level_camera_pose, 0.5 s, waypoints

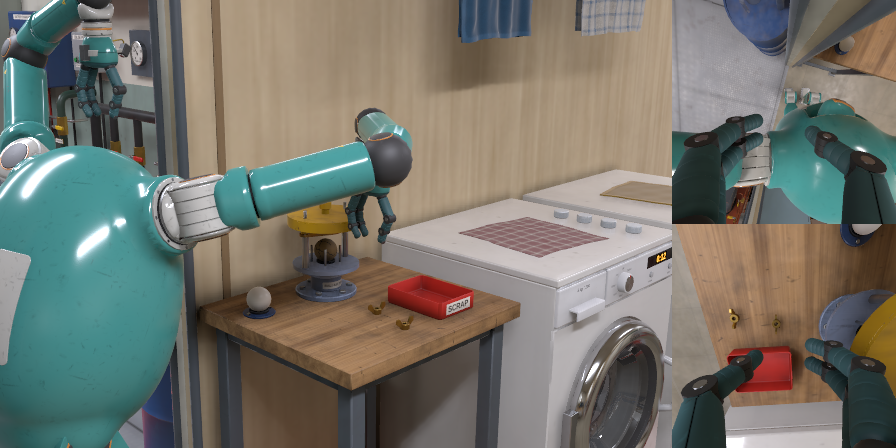R 74 492 1746, 0 100 1, -68 -1 74, 45, tips 0 -32 145, 12 31 146, -12 31 147. L -477 222 1723, 0 100 0, 82 0 -57, 46, tips 0 32 145, 12 -31 147, -12 -31 147. Base. Camera 672, 0 26 97, 100 0 0
R518623686500600501432499574045t500500500i500500500m500500500 L381555681500600500582500443046t500500500i500500500m500500500 B500500500

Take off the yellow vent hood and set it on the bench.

R507600701500600501433499574046 Lt500500501
